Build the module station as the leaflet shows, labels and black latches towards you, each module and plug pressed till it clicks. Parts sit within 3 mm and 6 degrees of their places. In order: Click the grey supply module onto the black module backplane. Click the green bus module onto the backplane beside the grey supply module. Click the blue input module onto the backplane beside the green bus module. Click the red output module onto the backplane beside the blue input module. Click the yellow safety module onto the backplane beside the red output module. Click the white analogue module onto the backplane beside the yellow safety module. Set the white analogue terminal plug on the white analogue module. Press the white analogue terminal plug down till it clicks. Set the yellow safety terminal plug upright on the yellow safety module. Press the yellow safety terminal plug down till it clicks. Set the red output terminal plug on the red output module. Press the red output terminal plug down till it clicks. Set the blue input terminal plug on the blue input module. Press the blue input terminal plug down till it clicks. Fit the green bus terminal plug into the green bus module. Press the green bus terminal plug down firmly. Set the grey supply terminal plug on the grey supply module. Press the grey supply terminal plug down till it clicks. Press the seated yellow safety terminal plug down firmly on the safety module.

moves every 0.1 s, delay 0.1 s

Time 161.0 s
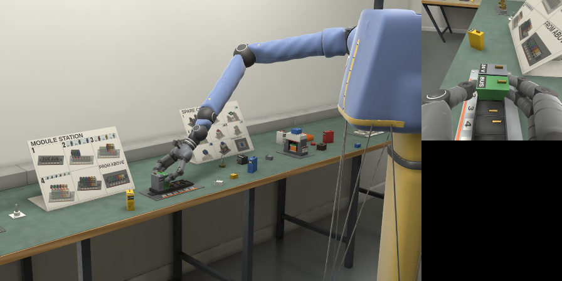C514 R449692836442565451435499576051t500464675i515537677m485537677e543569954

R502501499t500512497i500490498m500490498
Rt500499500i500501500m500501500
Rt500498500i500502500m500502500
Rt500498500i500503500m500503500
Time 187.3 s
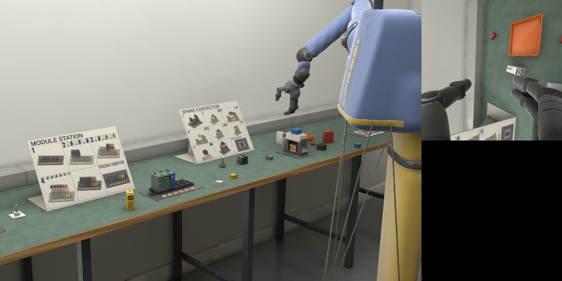C514 R610649999471577557560561448085t500446676i515553678m485553678e708508999

R531499504507488488500
R531499504507489488500
R531500504506489487500
R531501504506489487500
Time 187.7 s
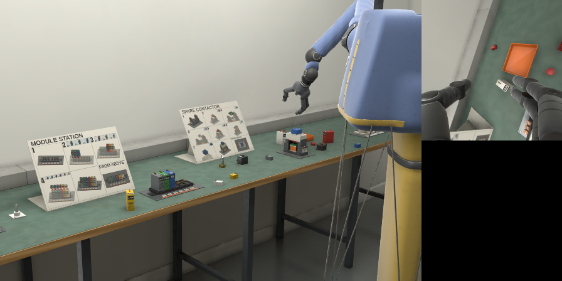C514 R622650999475576560576554464085t500446676i515553678m485553678e712500999

R531502504505489487500
R530502504505488487500e511489492
R531503504505488487500e511491492
R531504504504489487500e509491493
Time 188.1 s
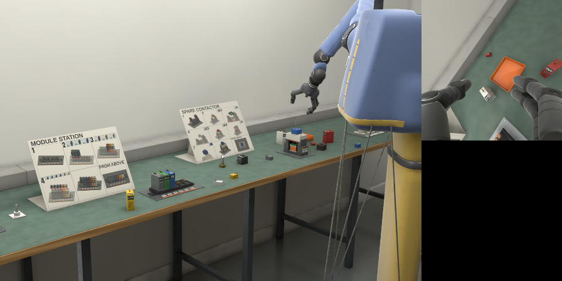C514 R637652999480576562592537485085t500446676i515553678m485553678e716494999

R531505504504488487500
R531506504504488487500
R532508504503488487500
R532509505503487488500
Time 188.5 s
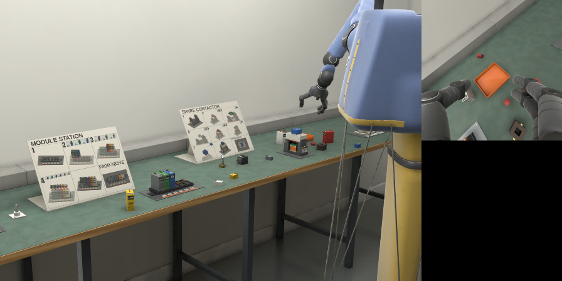C514 R649655999483576563598520502085t500446676i515553678m485553678e719490999

R533511505503486489500e512499495
R535514505503485489500e512503497
R535518505502484491500e511508499
R535523505502483494500
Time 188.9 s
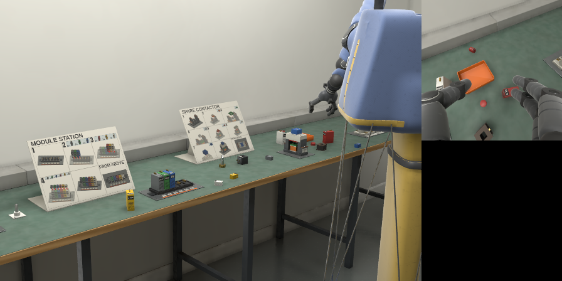C514 R666663999480577561596503527085t500446676i515553678m485553678e724490999

R533531505503484497500
R529536504503485499500
R518534503502490500500e477537523
R508528501501495500500e461533525
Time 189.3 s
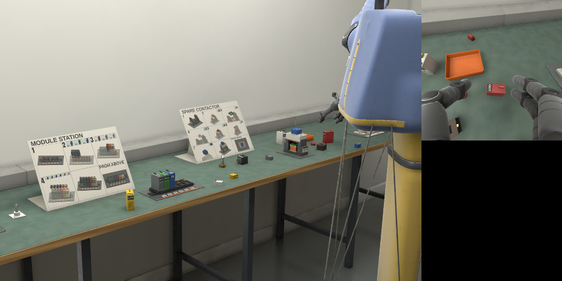C514 R677678999470575559589500545085t500446676i515553678m485553678e721503999

R502516499e469520517
hold
hold
hold
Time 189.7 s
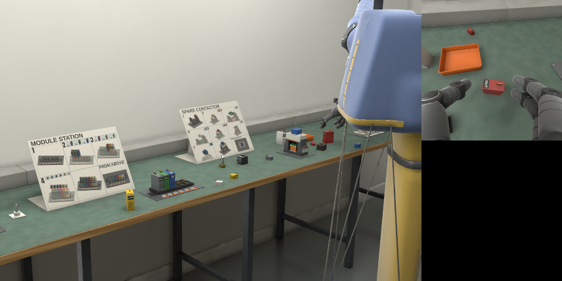C514 R677680999470575559589500545085t500446676i515553678m485553678e714507999

hold
hold
hold
hold
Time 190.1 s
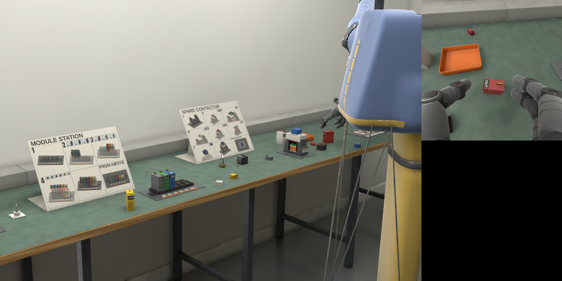C514 R677680999470575559589500545085t500446676i515553678m485553678e714508999

R499499499
R498499499
hold
hold
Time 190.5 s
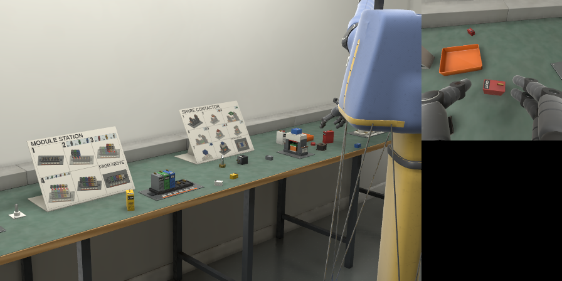C514 R677681999470575559589500545085t500446676i515553678m485553678e714508999

hold
R500503505500502500500e488506505
R500508511500505500500e475510510
R499516509500504500500e470519513
R499522503t500505500i500496500m500496500e469527514
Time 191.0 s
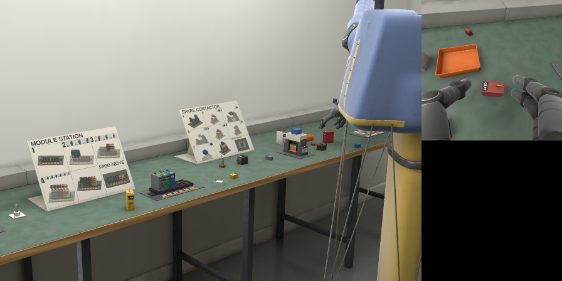C514 R677683999472575560591500541085t500446676i515553678m485553678e706511999

R499522500500501500500i500495500m500495500e469529513
R501519499t500505500i500495500m500495500e472527511
R501515498t500505500i500495500m500495500e484523507
R500510498501500500500t500505500i500495500m500495500e493518504
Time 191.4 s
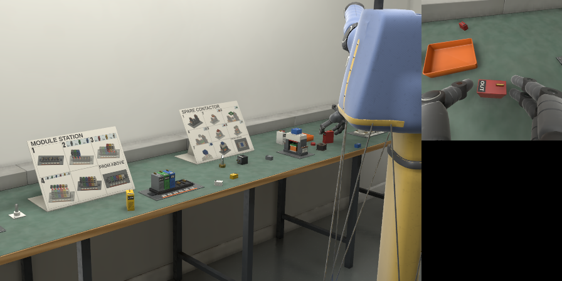C514 R677694999473575560591501540075t500451676i515548678m485548678e696521999

R500504498t500505500i500495500m500495500
Rt500505500i500495500m500495500
R501499499t500505500i500495500m500495500
Rt500505500i500495500m500495500
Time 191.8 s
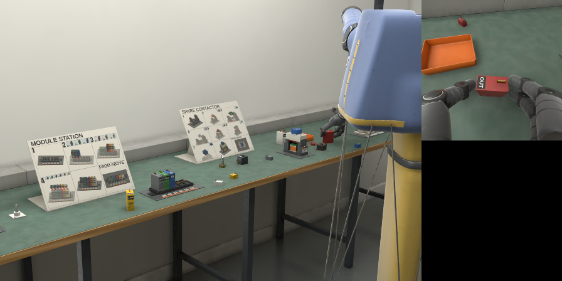C514 R677695999473575561591500541063t500457676i515543678m485542678e695524999

Rt500505500i500495500m500495500
Rt500505500i500495500m500495500
Rt500501500i500495500m500495500
Rt500508499i500494499m500494499
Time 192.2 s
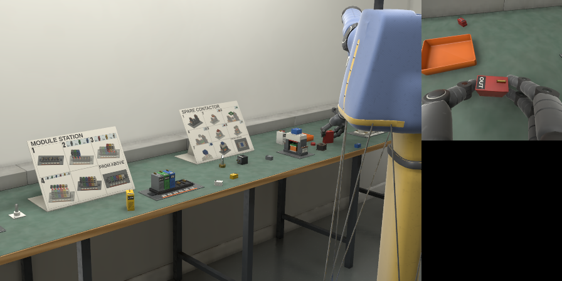C514 R677695999473575560591500541054t500461677i515538678m485538678e695524999

Rt500526492i500481495m500481495
R501498498t500542483i500470490m500469490
Rt500545480i500465489m500465488
Rt500545480i500464488m500463487
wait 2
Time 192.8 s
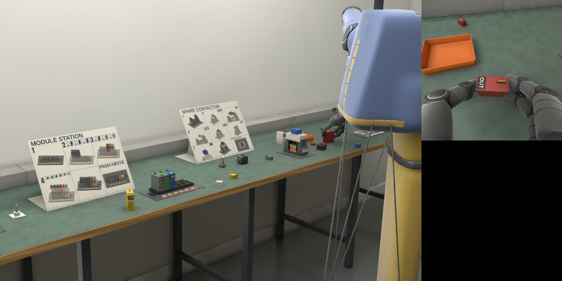C514 R677695999473575560591500541051t500464676i515537678m485537678e695524999

R500490499
R500480499
R501470499
R501463499
R501462499
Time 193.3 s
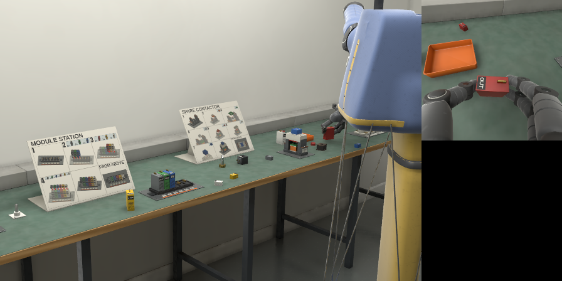C514 R677686999473575561592500540051t500464676i515537678m485537678e699511999

R500468499e512468488
R500481499
hold
hold
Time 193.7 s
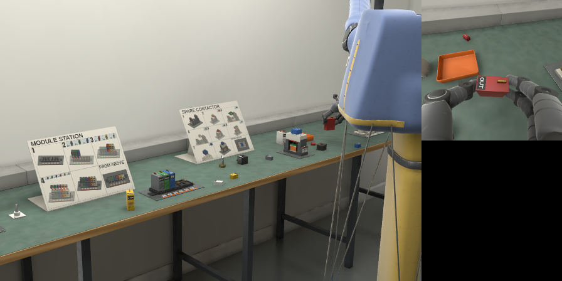C514 R677675999473575561591500540051t500464676i515537678m485537678e702501999

hold
R500483499
R499467498500501500500
R491460495499504500500
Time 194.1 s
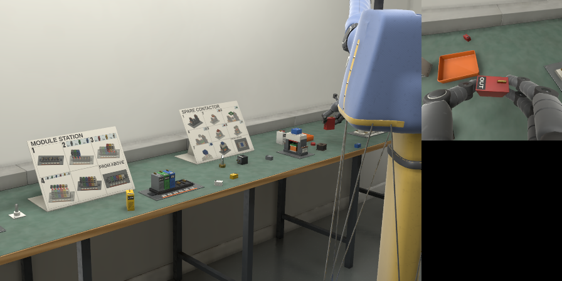C514 R677671999473575561592500540051t500464676i515537678m485537678e704494999

R481462494497508501500
R470472493496513502500
R462484491496516503500
R459490490496517506500e489495500
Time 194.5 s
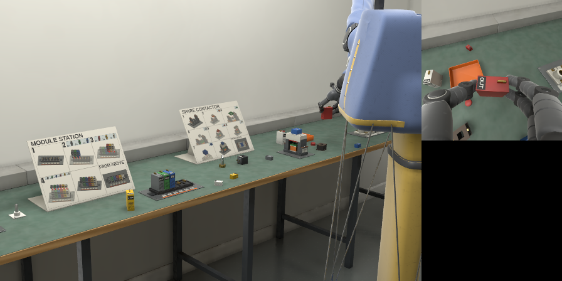C514 R665657999482577561597505523051t500464676i515537678m485537678e701479999

R459492489497516509500
R460492487498515511500
R462493486497515512500
R463494485497514512500
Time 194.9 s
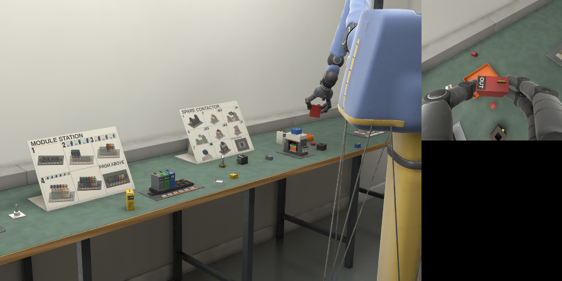C514 R650655999484577562598519502051t500464676i515537678m485537678e698480999

R464495485497513513500
R465496485496512514500
R465495486496512514500
R465496485496512514500
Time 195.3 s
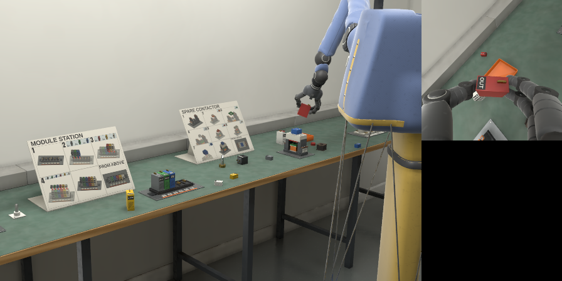C514 R631653999480577561589540479051t500464676i515537678m485537678e695486999

R465496483496511514500
R466496483495511514500
R466496483494511514500
R466497482494511514500e498523509
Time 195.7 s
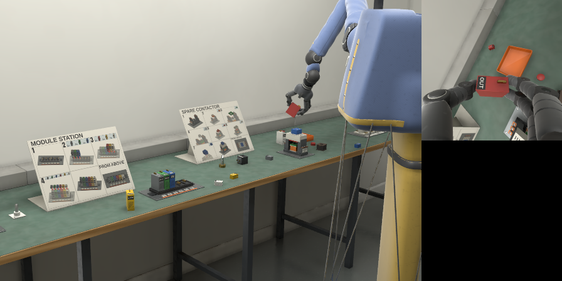C514 R618652999475577559576553464051t500464676i515537678m485537678e692494999

R466497481494511514500
R467497480493510514500
R467496480493510514500
R467497479493511514500
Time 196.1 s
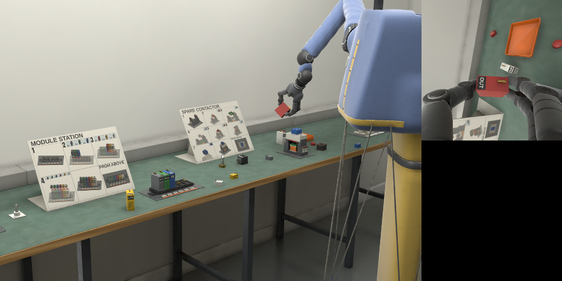C514 R601651999467576556554564445051t500464676i515537678m485537678e690504999

R467497479492511513500
R467497478491510513500
R467497477491510513500
R468497476491510513500
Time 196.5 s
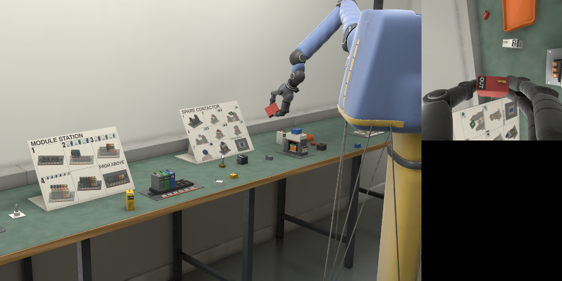C514 R587651999461576552534564431051t500464676i515537678m485537678e685517999

R468497476491510512500
R468497475490510512500
R468498474490510512500
R468498474489510511500
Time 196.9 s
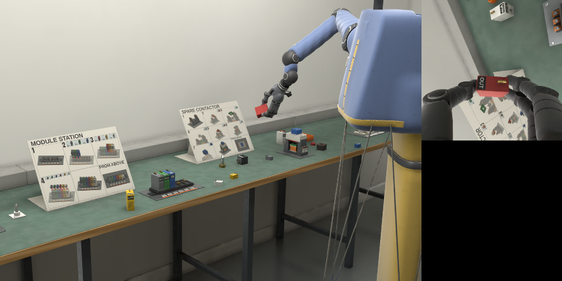C514 R571650999454575547507556417051t500464676i515537678m485537678e678533999

R469498473489510511500
R469497472489511511500
R469497472489510510500
R470498472488510510500
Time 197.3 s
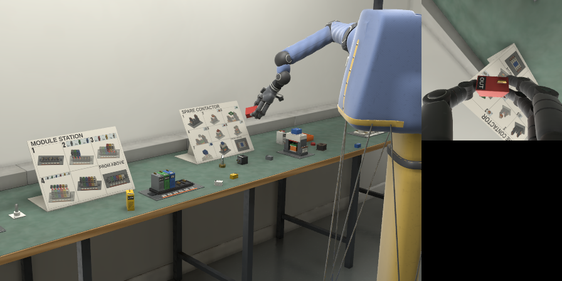C514 R558650999449575542488542410051t500464676i515537678m485537678e670551999

R470498471488510510500
R471498470488510510500
R471498469488510509500
R471497469487510509500
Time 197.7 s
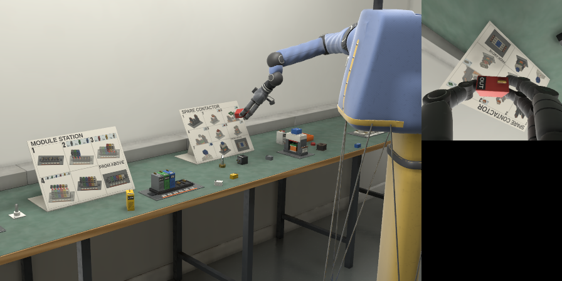C514 R544651989444575536469521407051t500464676i515537678m485537678e659568999

R472498469487510508500e478527492
R473498468487510508500e477526491
R473499467487510508500e477526490
R473499467486510508500e479527488
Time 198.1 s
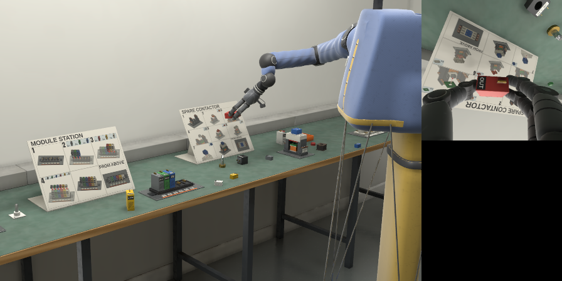C514 R530651974440574529452495413051t500464676i515537678m485537678e646582999

R473498467486510507500e479525488
R475499466486510506500
R475498465486510506500
R475499465485510506500e479516488
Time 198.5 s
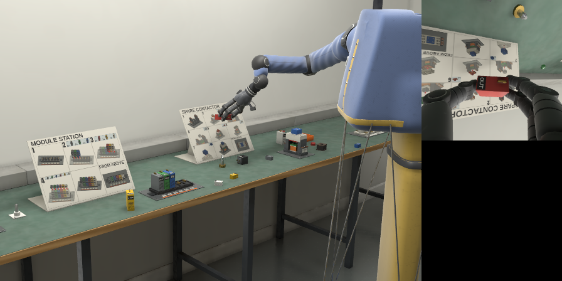C514 R517651960437574523440472425051t500464676i515537678m485537678e634595999

R476499464485510506500e478508490
R477498464485509506500
R477498464485509505500
R478499463485510504500
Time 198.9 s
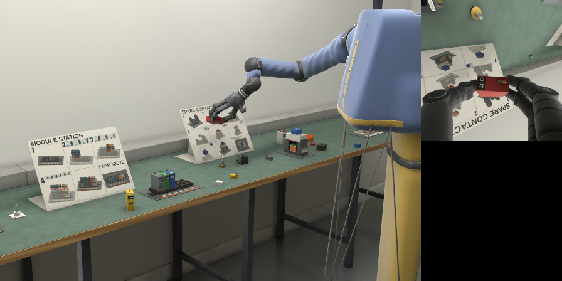C514 R507652947434573516434453441051t500464676i515537678m485537678e622601999

R478499463485510504500
R479499462484509504500
R480499462484509503500
R480499462484509503500
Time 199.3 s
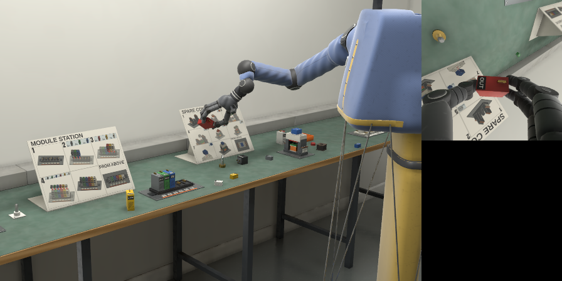C514 R496653929432573508429437468051t500464676i515537678m485537678e612611999

R480500462485510502500e482519478
R482501461485510501500e482519477
R482500460484509501500e486519477
R483501461484509501500e489520477
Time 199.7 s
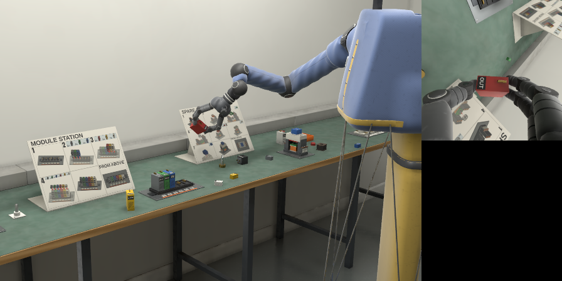C514 R487654914431572503428431492051t500464676i515537678m485537678e602620999

R484501462484509500500e489520476
R485501461484509500500e489519474
R485500461484509499500
R486501461484509498500
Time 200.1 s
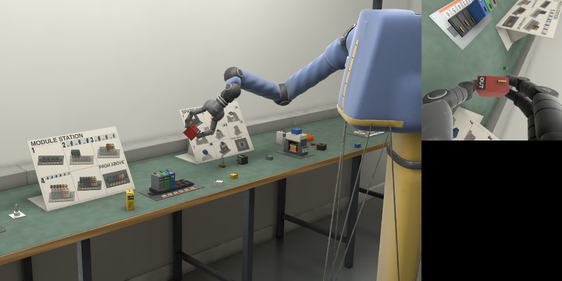C514 R479655898431572495428433519051t500464676i515537678m485537678e595628988

R487502462484508498500
R487502463484508497500
R488502464484508496500
R490502464484507495500e494520467
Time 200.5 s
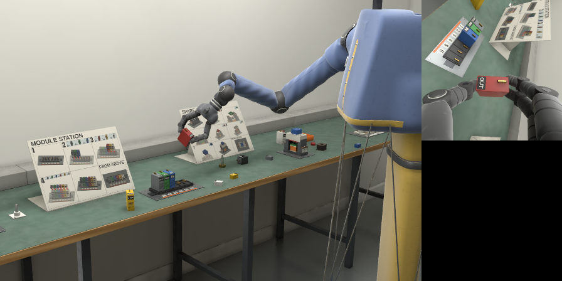C514 R472657881434573486429445544051t500464676i515537678m485537678e590636974

R490503466484507494500
R491504467484506493500
R491504468484506492500
R492505469485506491500
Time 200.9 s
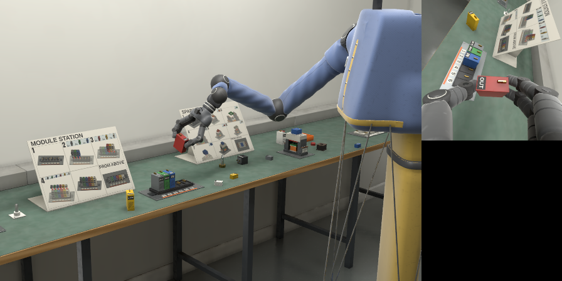C514 R467660864440575472430469564051t500464676i515537678m485537678e587643960

R493506470485505491500
R494508471485505491500
R495512473487504491500
R497520481491503494500
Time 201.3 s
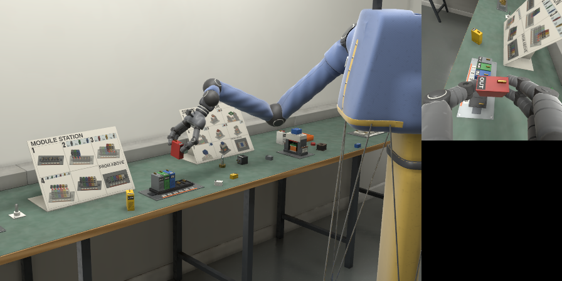C514 R464665851449576460433494574051t500464676i515537678m485537678e584647948

R499528490495501497500
R501531497498500499500
R501531499
R502530499e513509503
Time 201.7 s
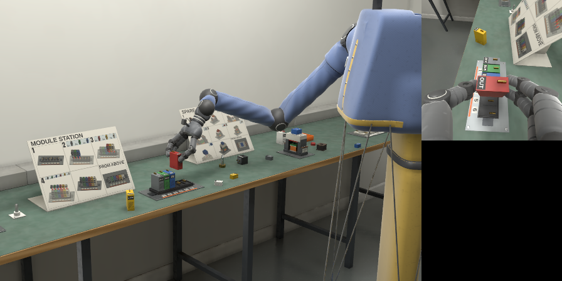C514 R463678849451576457433500575051t500464676i515537678m485537678e590652946

R502525499e510506503
R501514500e506504502
R501504499e503502501
hold
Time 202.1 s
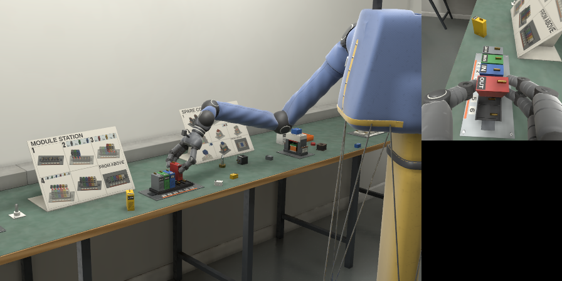C514 R463686849451576457433500575051t500464676i515537678m485537678e593654947

hold
R501498500500501500500
hold
R501498499t500543481i500463487
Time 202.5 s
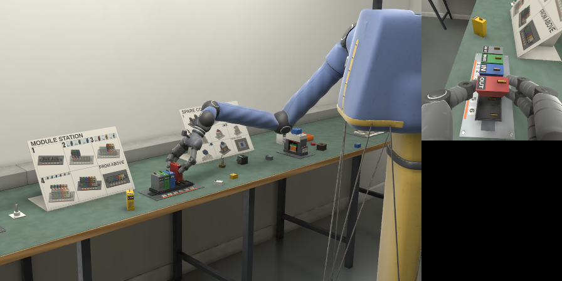C514 R463686849451575457434500575051t500464676i515537678m485537678e593654947

hold
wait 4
R498500495
R495502491500499500500
R496505491
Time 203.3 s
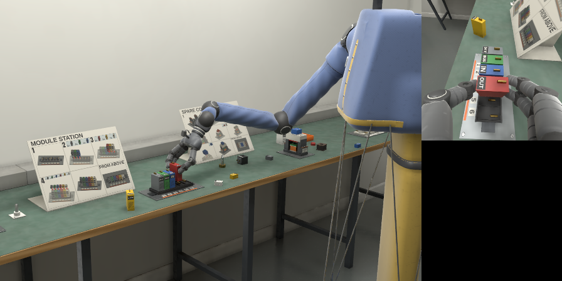C514 R462687847451575457434500575051t500464676i515537678m485537678e592654945

R498508494
R500509497
R501508499
R502508499
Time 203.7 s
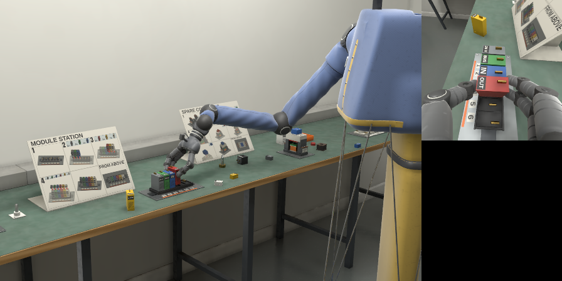C514 R461691846451576456433500575051t500464676i515537678m485537678e592655944

R501509499
R501510499
R501513499
R501518499
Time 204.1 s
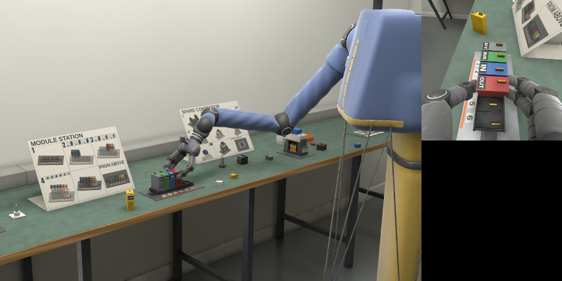C514 R461693846450575456433500575051t500464675i515537677m485537678e593655944

R501521499t500544481i500464489
R501522499
hold
hold
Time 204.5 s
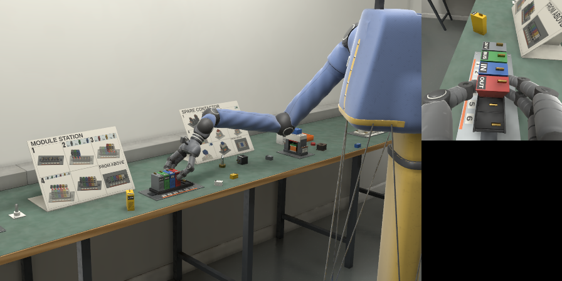C514 R461693846450574456434500575051t500464675i515537677m485537677e594656944

R501516499
R501511499
R501506499e498498502
R501501499t500534487i500472492m500472492
R501500499t500512497i500490498m500490498
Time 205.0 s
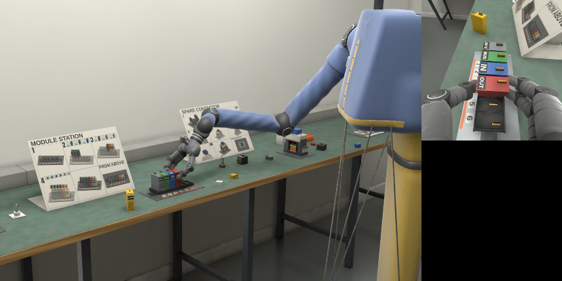C514 R461693846450575456434500575051t500464675i515537678m485537678e593655944

Rt500499500i500501500m500501500
Rt500498500i500502500m500502500
Rt500498500i500503500m500503500
Rt500497500i500504500m500504500
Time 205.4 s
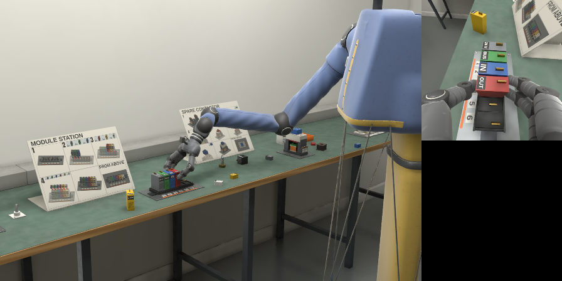C514 R461693846451575456434500575056t500461675i515539678m485539678e593655944

Rt500489500i500510500m500510500
Rt500489501i500508500m500508500
Rt500492501
hold
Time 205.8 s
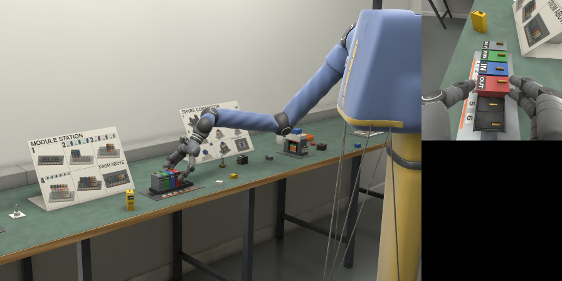C514 R461693846451575456433500575074t500451676i515548678m485548678e593655944

hold
hold
R501487499
R501474499t500496500i500504500m500504500
R500464497500501501500t500495500i500505500m500505500
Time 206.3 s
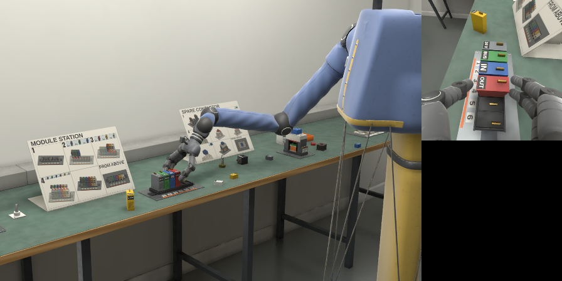C514 R461689846451575456434500575077t500450676i515548678m485548678e592654944

R499461493501503501500t500496500
R495462483502507503500e484492488
R490466474502510505500
R488475466501512505500
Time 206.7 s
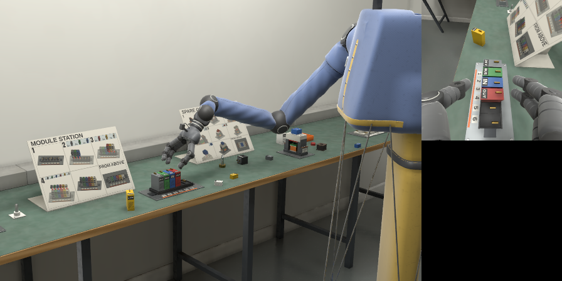C514 R459674842445574461439496579085t500445676i515553678m485553678e586652939

R487484464499513504500
R489490469498511503500e492498482
R492494477498507503500
R496498488498504502500
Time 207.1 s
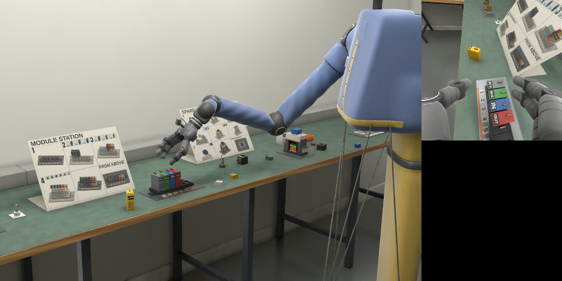C514 R452667827435570471454495589085t500445676i515553678m485553678e582651930

R500500496
hold
hold
B501501500
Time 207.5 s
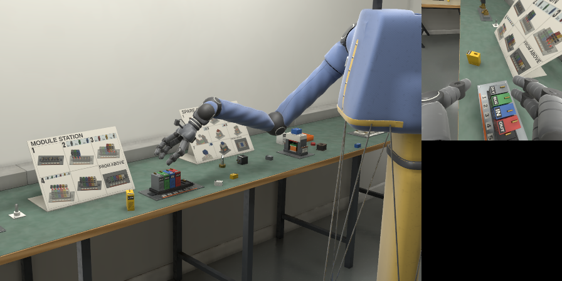C514 R452667826434570471456496590085t500445676i515553678m485553678e583651929

B506506500
B517516500
B527526500
B533533500
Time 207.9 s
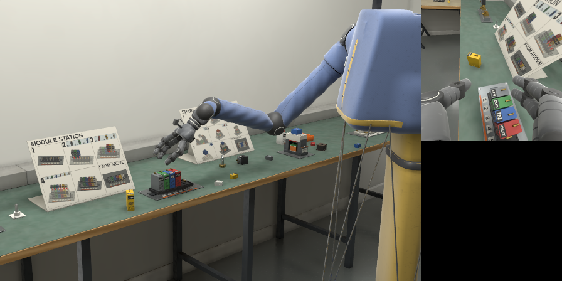C514 R446667821434569471456496590085t500445676i515553678m485553678e575651923

B535535500
B533532500
B525525500
B514515500
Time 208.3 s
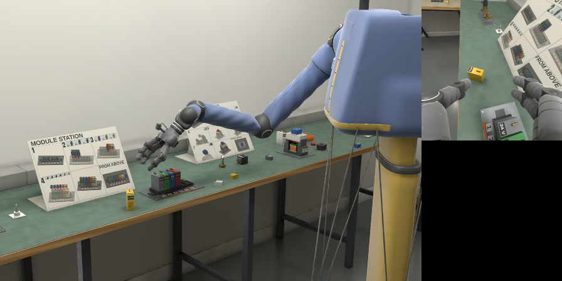C514 R431668807435570471456495589085t500445676i515553678m485553678e561652911

hold
hold
hold
hold
